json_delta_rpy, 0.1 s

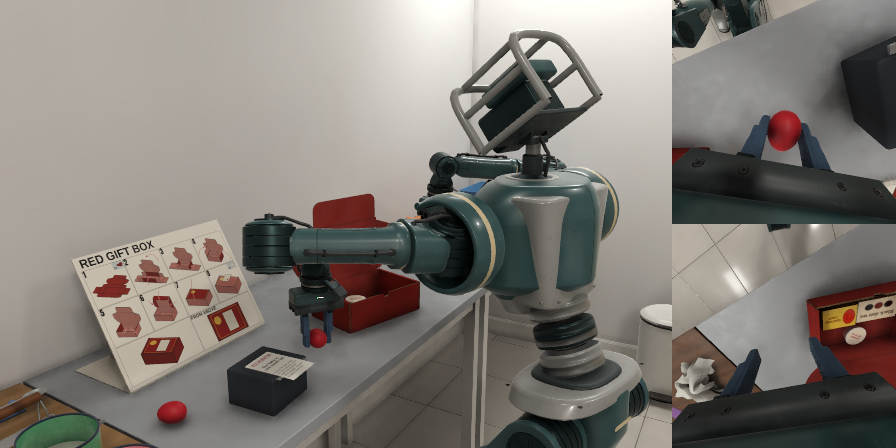R 442 -198 965, 14 0 -99, 0 100 0, 68. L 365 277 841, 3 -1 -100, 29 96 0, 39. Base. Camera -602 1022 1390, 75 -62 -23, -64 -76 -2

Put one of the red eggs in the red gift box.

{"left": {"position": {"x": 15.4, "y": -16.1, "z": 7.7}, "rotation": {"roll": 0.0, "pitch": -1.0, "yaw": 1.4}, "grip": 0.32}}
